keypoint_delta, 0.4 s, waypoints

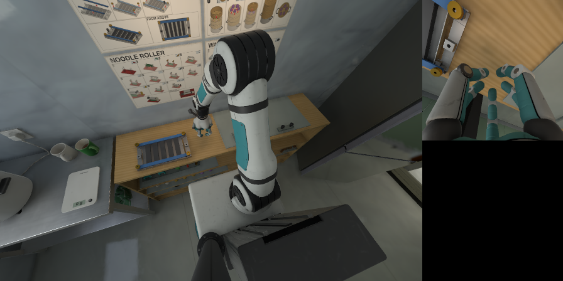R -47 734 501, -1 100 0, 100 1 -8, 34, tips 0 -25 147, 24 -8 147, 15 21 147, -15 20 146, -24 -8 146. Base. Camera 1631, 0 86 51, 100 0 0

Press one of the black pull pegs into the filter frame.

R655499523498501500507500498t500500500i500500500m500501500r500500500l500500500 B500500500
